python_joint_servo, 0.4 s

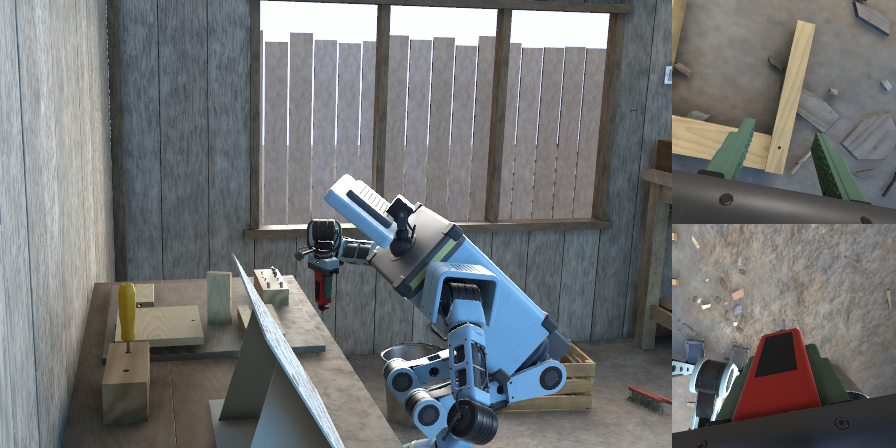R joints 117 61 -46 138 -76 116 -126, 420 -273 631, -2 -2 -100, 40 -92 1, 42. L joints 55 50 -59 84 59 -41 -66, 378 319 100, -1 -26 -97, -100 3 0, 56. Torso joints 18. Base. Camera 939 2243 1405, -21 -96 -21, -98 21 2
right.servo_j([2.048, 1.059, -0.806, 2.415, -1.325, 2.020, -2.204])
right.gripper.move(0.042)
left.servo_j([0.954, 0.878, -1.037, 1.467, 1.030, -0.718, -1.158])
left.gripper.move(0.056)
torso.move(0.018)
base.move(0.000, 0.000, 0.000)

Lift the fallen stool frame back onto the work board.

right.servo_j([2.050, 1.058, -0.805, 2.414, -1.323, 2.022, -2.203])
right.gripper.move(0.030)
left.servo_j([0.966, 0.747, -1.059, 1.255, 1.046, -0.650, -1.256])
